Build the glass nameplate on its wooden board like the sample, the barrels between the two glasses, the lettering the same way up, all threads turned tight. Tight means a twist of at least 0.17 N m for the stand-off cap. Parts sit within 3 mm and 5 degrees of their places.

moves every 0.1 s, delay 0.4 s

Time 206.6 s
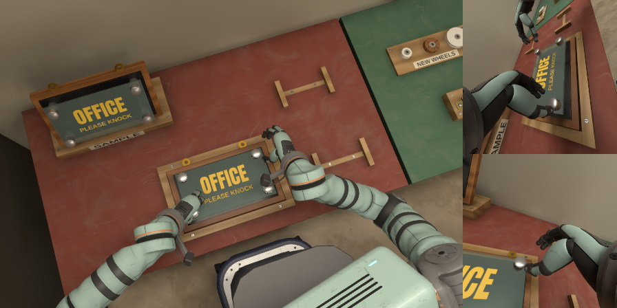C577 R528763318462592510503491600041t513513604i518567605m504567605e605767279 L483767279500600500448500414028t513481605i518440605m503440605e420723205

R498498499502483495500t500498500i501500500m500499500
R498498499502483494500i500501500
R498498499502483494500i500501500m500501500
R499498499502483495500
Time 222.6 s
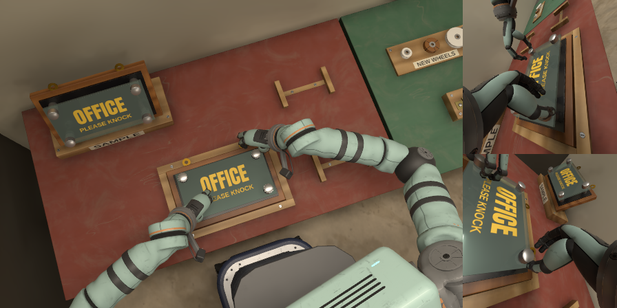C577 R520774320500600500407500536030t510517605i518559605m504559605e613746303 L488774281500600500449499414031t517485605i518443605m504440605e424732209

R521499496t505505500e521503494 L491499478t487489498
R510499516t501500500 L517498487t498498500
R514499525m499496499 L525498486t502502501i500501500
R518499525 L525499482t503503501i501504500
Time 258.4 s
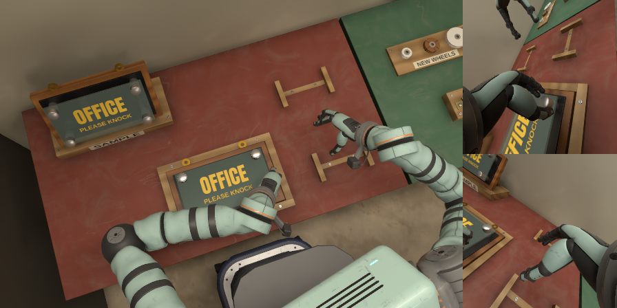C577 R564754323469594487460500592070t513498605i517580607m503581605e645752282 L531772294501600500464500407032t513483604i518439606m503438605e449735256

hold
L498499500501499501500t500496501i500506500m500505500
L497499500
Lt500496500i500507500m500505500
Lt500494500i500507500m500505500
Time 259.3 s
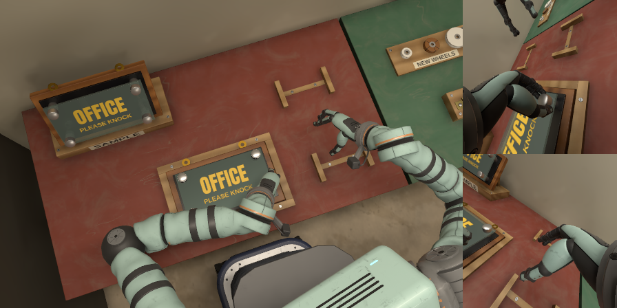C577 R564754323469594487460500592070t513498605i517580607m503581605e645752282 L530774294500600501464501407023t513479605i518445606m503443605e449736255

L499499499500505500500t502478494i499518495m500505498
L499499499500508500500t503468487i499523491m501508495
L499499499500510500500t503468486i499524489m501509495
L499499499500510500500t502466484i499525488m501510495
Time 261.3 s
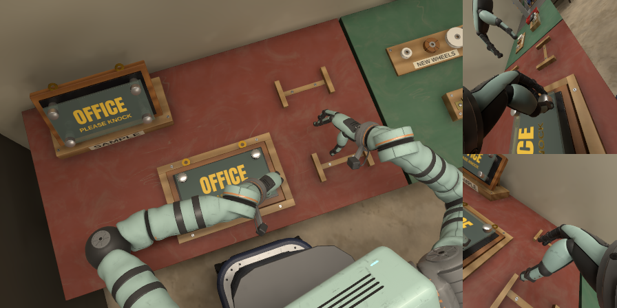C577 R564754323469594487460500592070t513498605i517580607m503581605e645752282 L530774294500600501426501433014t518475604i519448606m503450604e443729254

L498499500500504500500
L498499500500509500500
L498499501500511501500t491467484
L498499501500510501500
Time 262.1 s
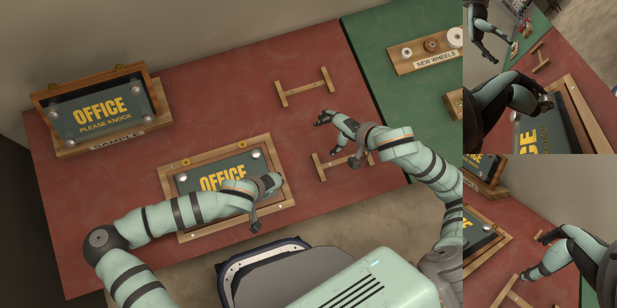C577 R564754323469594487460500592070t513498605i517580607m503581605e645752282 L530774294500600500418500443014t518475604i519448606m503449604e442726255

Lt500483494i498514495m501503498
L499498498t513508504i499500500m500498501
R499497497500500500500 L497498497t511520508i500496501m499496501
Lt509520507i500496501m499496501
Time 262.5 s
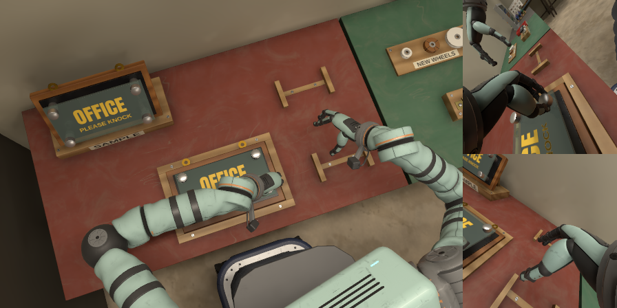C577 R564754323469594487460500592070t513498605i517580607m503581605e645752282 L530774294500600500416500446012t506473603i520447606m503450604e442725255

Lt508520506i500496500m499497500
L499501495t508520506i500496500m500497500
R500499499 L500496497500498500500t509526505i500491499m500491500
L500490500500495500500t512529503i499488499m500486501
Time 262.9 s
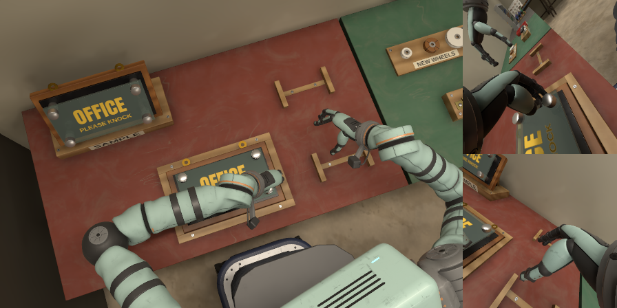C577 R564754323469594486460500592070t513498605i517580607m503581605e645752282 L530773296500600500415500447000t506459598i519447606m503449604e442725256

L498485507500491500500t506518500m500489501
L496485513500488500500t500504500i499495500
L495489513500485500500t497496500m501498500
L495493512500483500500t496494500
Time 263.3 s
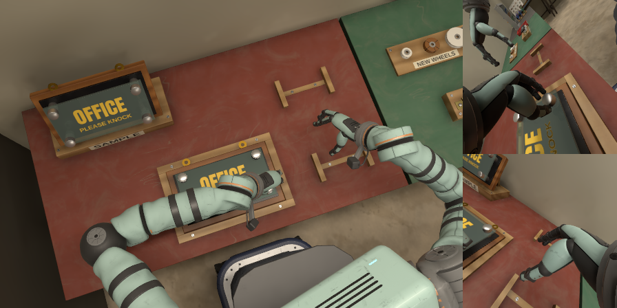C577 R563754323469594486460500592070t513498605i517580607m503581605e645752282 L530772295500600501417500445028t513482604i519440606m503442604e442724256

L495494513501482500500t498496500
L495495514501482500500
L495495516500482500500
L495496517500482500500
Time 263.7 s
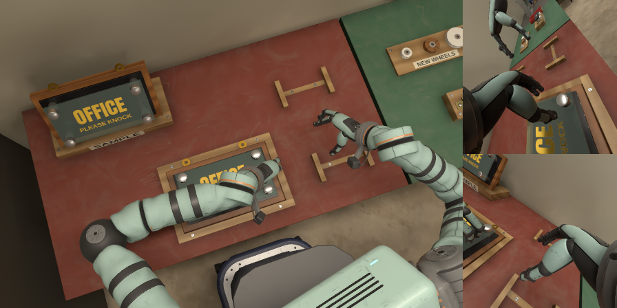C577 R564754323469594486460500592070t513498605i517580607m503581605e645752282 L528767300500600500429500429045t514491604i518433606m503434605e442721257

L495497514501482500500
L496497512501482500500
L496498511500484501500
L497499510500488501500
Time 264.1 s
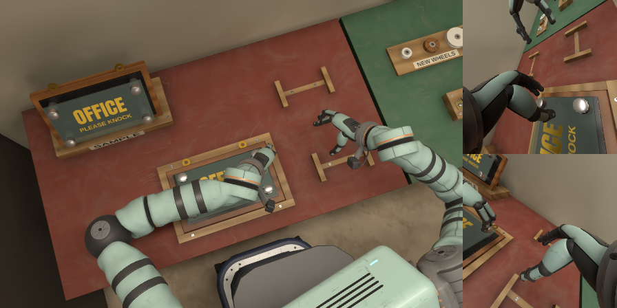C577 R564754323469594486460500592070t513498605i517580607m503581605e645752282 L525765308500600500452500412043t513488604i518433606m504433605e444721260

L496503510501493500500
L496506509
L497504505
hold
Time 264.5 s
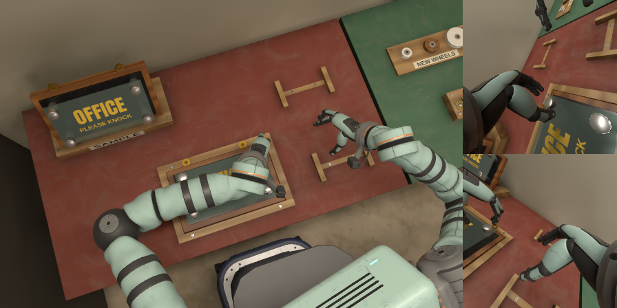C577 R564754323469594486460500592070t513498605i517580607m503581605e645752282 L524765314499600500476500403043t513488604i518433606m504433605e448722263

hold
hold
L500504498t500495500i500505499m500505500
L500509497500499500500
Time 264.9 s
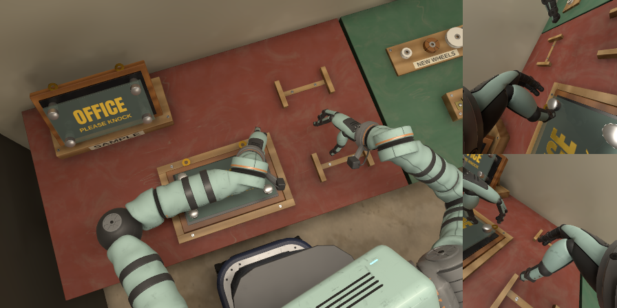C577 R564754323469594486460500592070t513498605i517580607m503581605e645752282 L522767317500600500480500402043t513488604i518433606m504433605e449723263

L500510497t500499500i500501500m499500500
L500509498t500492499i500505500m500502500
L500508499t500499500i500501500m500501500
L500505499t500493499i500505499m500503499
L500502499t500502500i500499500m500501500
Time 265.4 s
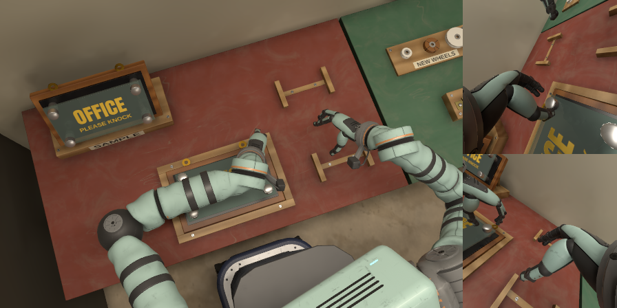C577 R564754323469594486460500592070t513498605i517580607m503581605e645752282 L523769317500600500480500402036t513485604i518436605m504437605e450724263

L500501499
Lm500499501
hold
hold
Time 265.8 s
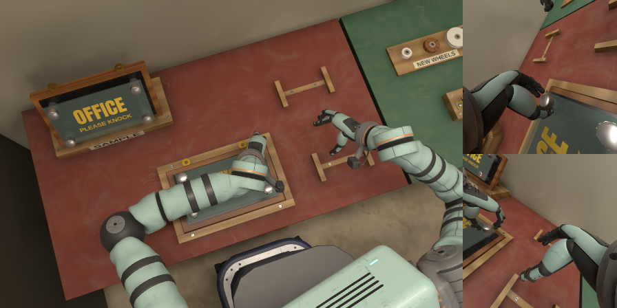C577 R564754323469594486460500592070t513498605i517580607m503581605e645752282 L523773317500600500480500402030t513481604i518439605m503438605e450727262

L499498498t500496500i500505500m500505500
L499498498499500500500
Lt500496500i500505500m500506500
Lt500497500i500505500m500505500
Lt500497500i500505500m500505500
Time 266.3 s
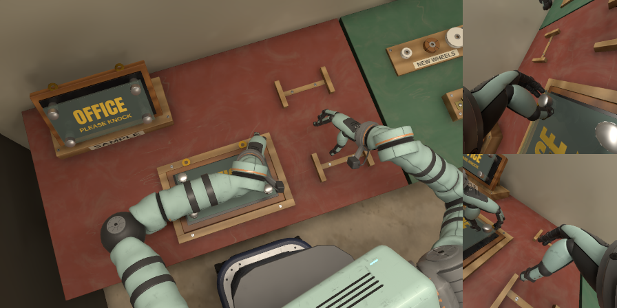C577 R564754323469594486460500592070t513498605i517580607m503581605e645752282 L523774317500600500480500402032t513483604i518438605m503438605e450727262

Li500505500m500506500
Lt499502500i499500500m500506500
Lt500495499i500505499m500502499
L499499498500504499500t501482495i499512496m500505497
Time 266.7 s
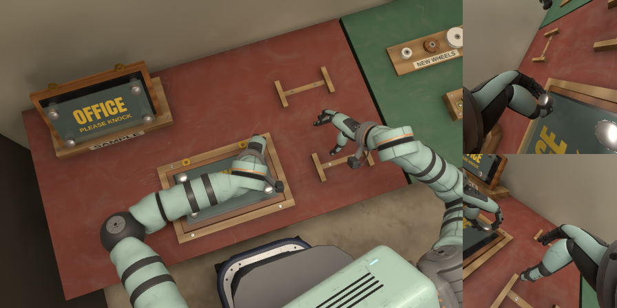C577 R564754323469594486460500592070t513498605i517580607m503581605e645752282 L522774317500600499480499402021t513479604i518444605m503445606e450727262

L499499498500508499500t503470489i499520492m501509495
L499499499500510500500t503473489i499519492
L499498499500511500500i499520492m501510496
L500498499501510500500t502479492i500517494m500508497
L500498499501510500500
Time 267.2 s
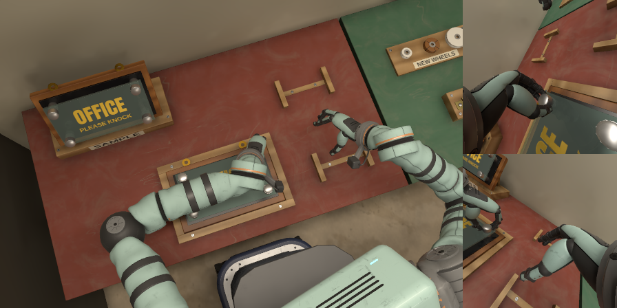C577 R564754323469594486460500592070t513498605i517580607m503581605e645752282 L523774317500600499478499402018t513477604i518446606m503448606e450727261

L500498499500510500500m500507497
L500498499500510500500t500475490i498519492
L500498498500507500500t500472488i498521491m501508496
Lt500470487i498523490m501508496
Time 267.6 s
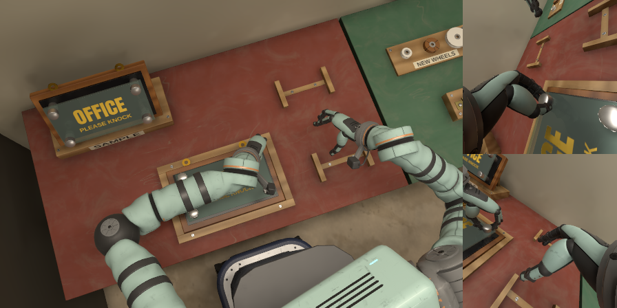C577 R564754323469594486460500592070t513498605i517580607m503581605e645752282 L522774317500600500463500407015t514476604i517446605m504449605e448726260

L501499498500501500500
L500498499500501500500t499470486m500509495
L500498499i493520491m500510495
hold
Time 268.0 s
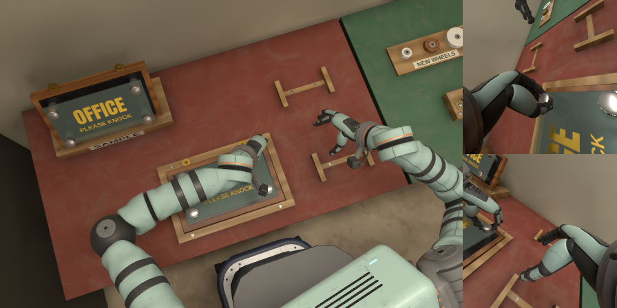C577 R564754323469594486460500592070t513498605i517580607m503581605e645752282 L522774317500600500451500413015t516476604i519446606m503450605e446724260

L500498500500501500500
L499498500500504500500
L499498500500508500500
L499498500500510500500t501471487i495522490
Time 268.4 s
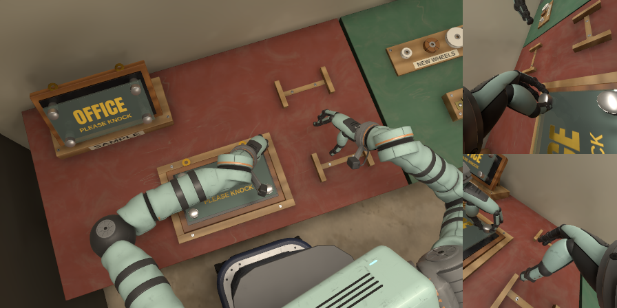C577 R564754323469594486460500592070t513498605i517580607m503581605e645752282 L522774316500600500450500413013t515475604i523449605m502449605e446724260

L499498500500509500500
L499498500500506500500
hold
hold
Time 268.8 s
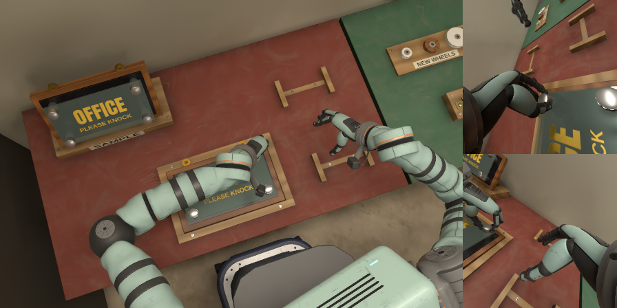C577 R564754323469594486460500592070t513498605i517580607m503581605e645752282 L523774316500600500444500417013t514475604i521448605m501450605e446724260

L500498500500505500500
L499498500500509500500
L499498500500510500500t498471486i494522489m503510495
L500498500500509500500
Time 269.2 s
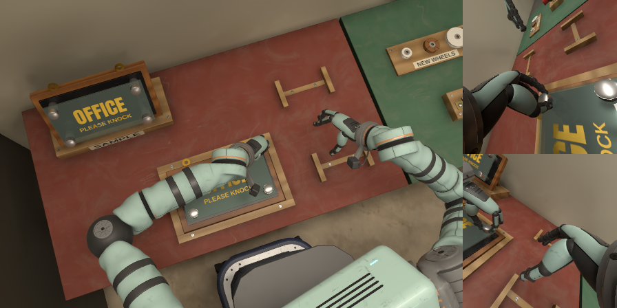C577 R564754323469594486460500592070t513498605i517580607m503581605e645752282 L522774316500600500437500422012t516474604i522448605m502450605e445723260

L500498500500506500500
L500498499500503500500t494471486i495524488m501509495
hold
hold
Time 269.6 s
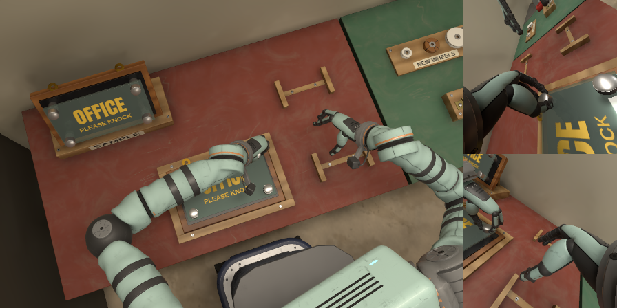C577 R564754323469594486460500592070t513498605i517580607m503581605e645752282 L522774317500600500430500429012t518474604i522448605m502451605e445721260

Lt493471487i498524489
hold
L499499499500501500500t492471486
L499499499500505500500
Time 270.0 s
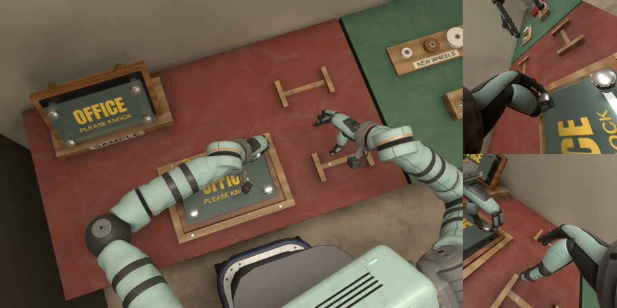C577 R564754323469594486460500592070t513498605i517580607m503581605e645752282 L522774317500600500426500433013t519474604i519447606m502451605e445721260

L499499500500508500500
L500498500500509500500
L500498499500509500500t491471486m502510495
L500498499500507500500
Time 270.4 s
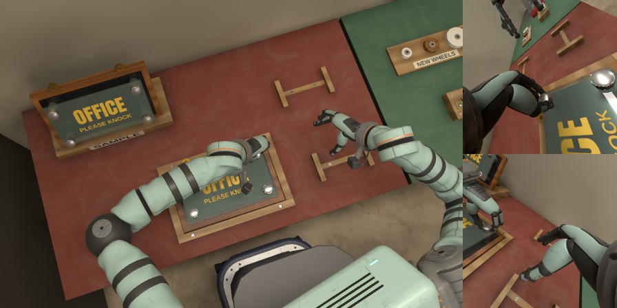C577 R564754323469594486460500592070t513498605i517580607m503581605e645752282 L522774317500600500425500434013t518474604i517446606m502451605e445721260

hold
Lt490471486
hold
Lt489471486
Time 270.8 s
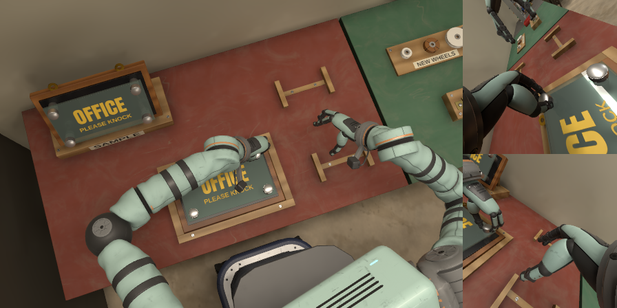C577 R564754323469594486460500592070t513498605i517580607m503581605e645752282 L522774317500600500417500444013t518475604i517446606m502451605e445720261

L500499499499501500500
hold
Lt488471486
L500499499500501500500
L500499499500505500500
L500499499500509500500
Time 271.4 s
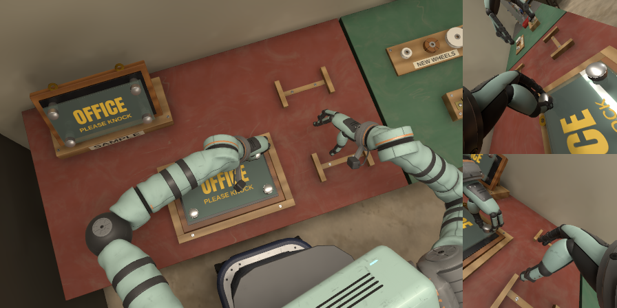C577 R564754323469594486460500592070t513498605i517580607m503581605e645752282 L522774317500600500416500445014t517475604i517446606m502451605e445720261

L500499500499510500500
L500498499499510500500t499474488m502509496
L498498496500507500500t515485494i500523490m501509496
R498497497 L495498496t514490497
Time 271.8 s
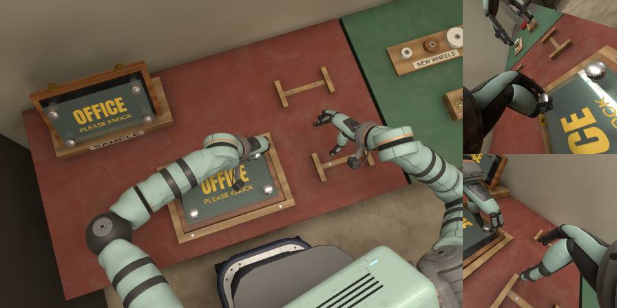C577 R564754323469594486460500592070t513498605i517580607m503581605e645752282 L522774317500600500414500449015t514476604i517446606m502451605e445720261

Lt514489496i500519491
Lt513488495i500521491m500511496
Li499522490m500513495
Lt512488494
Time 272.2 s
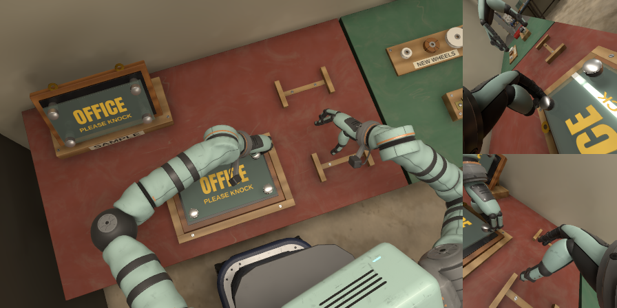C577 R564754323469594486460500592070t513498605i517580607m503581605e645752282 L524774318500600500408500460000t501455596i516453604m504454604e447720262

Lt510490495
L497498497t509502502i500511496m500504497
L499496498t505525508i501486501m499489500
L498494498t507542508i500471501m499471499
L498492497t508548507i501470501m499474500
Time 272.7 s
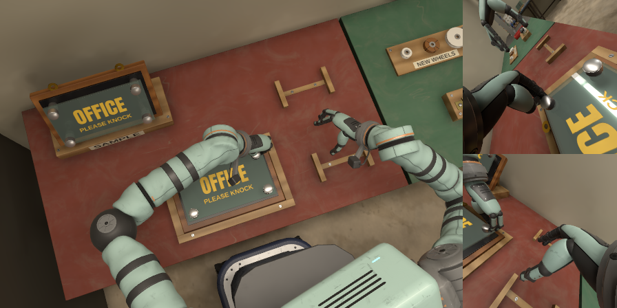C577 R564754323469594486460500592070t513498605i517580607m503581605e645752282 L524774318501600500408500460000t504454597i517452606m504451606e447720262

L499493496t510546501i500477498
L500491499t507525497i500490498m500490499
L500491500499497499500t502506499
L499492499499494498500t501496501
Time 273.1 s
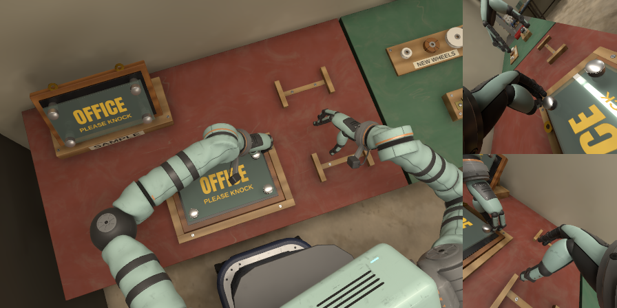C577 R563754323469594486460500592070t513498605i517580607m503581605e645752282 L523772318500600500409500460012t503465601i518441607m504440607e447719262

L492491494499491497500t499494501
L484489488498489497500
L481489486497486496500
L480491485497483495500
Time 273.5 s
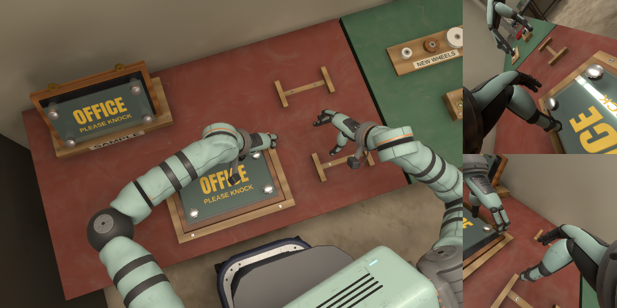C577 R564754323469594486460500592070t513498605i517580607m503581605e645752282 L523769318501600499409500458075t514508603i518419605m503421606e446718263

L476491483496482496500
L472490480496483496500
L471490478497483495500
L471490478497483495500
